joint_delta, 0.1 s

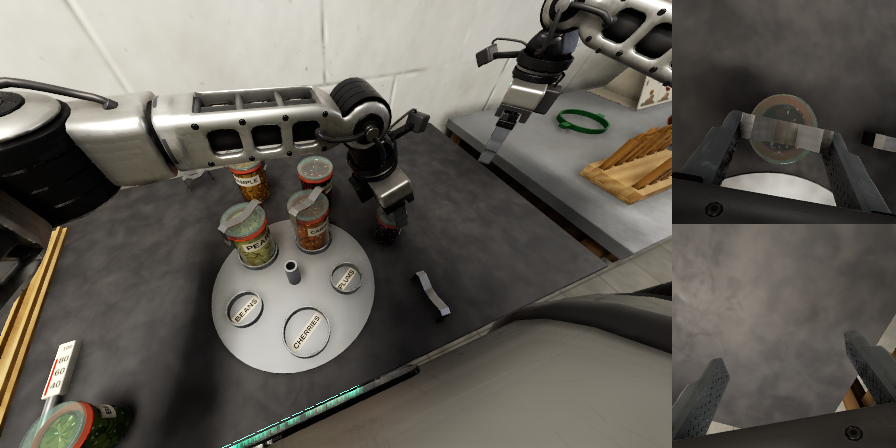R joints 95 82 -84 96 -88 100 -20, 390 -465 160, 0 0 -100, 56 -83 0, 93. L joints 90 -11 -93 81 -90 63 3, 350 -225 103, 0 -41 -91, -100 -2 0, 63. Torso joints 407. Base. Head -20 52. Camera 111 -26 423, 58 -21 -78, -34 -94 0

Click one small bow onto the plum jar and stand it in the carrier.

L483498484496486485500490 B500500500
